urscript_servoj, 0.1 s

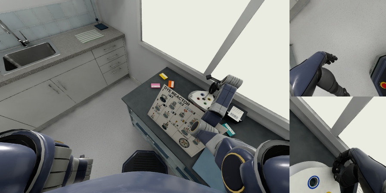R joints 21 38 15 68 -6 -68 -4, 580 -479 980, 1 0 -100, 86 -52 0, 15, tips 9 32 123, 25 61 125, 6 63 125, -10 43 56, -22 42 51. L joints 96 17 0 23 -7 -35 -33, 29 467 594, -38 -44 -81, -38 -73 57, 96, tips 15 12 123, 21 -106 124, 4 -106 125, -13 -107 122, -28 -104 102. Torso joints 720. Base. Camera 105 3 1570, 57 2 -82, 4 -100 0
servoj([0.3686, 0.6673, 0.2606, 1.1797, -0.1105, -1.1786, -0.0744]) # right
rq_move(215) # right
set_thumb([0.009, 0.032, 0.123]) # right
set_index([0.025, 0.061, 0.125]) # right
set_middle([0.006, 0.063, 0.125]) # right
set_ring([-0.010, 0.043, 0.056]) # right
set_little([-0.022, 0.042, 0.051]) # right
servoj([1.6790, 0.2951, -0.0049, 0.3992, -0.1136, -0.6052, -0.5756]) # left
rq_move(0) # left
set_thumb([0.015, 0.012, 0.123]) # left
set_index([0.021, -0.106, 0.124]) # left
set_middle([0.004, -0.106, 0.125]) # left
set_ring([-0.013, -0.107, 0.122]) # left
set_little([-0.028, -0.104, 0.102]) # left
set_torso([0.720])
set_base([0.000, 0.000, 0.0000])

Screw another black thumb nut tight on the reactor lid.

servoj([0.3455, 0.6611, 0.2592, 1.1908, -0.1798, -1.1790, 0.0249]) # right
rq_move(255) # right
set_thumb([0.024, 0.057, 0.114]) # right
set_index([0.021, 0.049, 0.121]) # right
set_middle([0.005, 0.048, 0.118]) # right
servoj([1.6796, 0.2968, -0.0048, 0.3961, -0.1133, -0.6042, -0.5765]) # left
set_base([0.000, 0.000, 0.0001])
